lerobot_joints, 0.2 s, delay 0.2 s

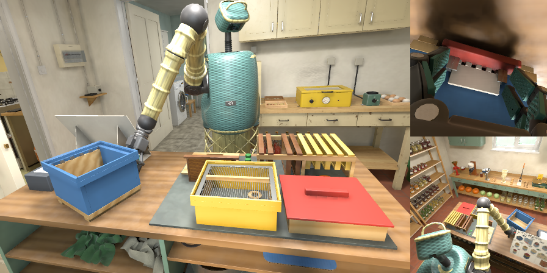R joints 129 -11 -30 127 -20 34 49, 677 -466 58, 59 -33 -74, 50 87 1, 91. Torso joints 609. Base. Camera 1518 -21 497, -94 -10 -34, -8 99 -7
{"j1.pos": 129.4, "j2.pos": -10.9, "j3.pos": -30.1, "j4.pos": 127.1, "j5.pos": -20.4, "j6.pos": 34.2, "j7.pos": 49.4, "grip.pos": 81, "t1.pos": 608.6, "forward.pos": 0.0, "left.pos": 0.0, "turn_left.pos": 0.0}

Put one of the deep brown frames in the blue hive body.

{"j1.pos": 135.7, "j2.pos": -11.8, "j3.pos": -30.3, "j4.pos": 129.8, "j5.pos": -24.6, "j6.pos": 31.3, "j7.pos": 51.1, "grip.pos": 81, "t1.pos": 609.0, "forward.pos": 0.0, "left.pos": 0.0, "turn_left.pos": 0.0}
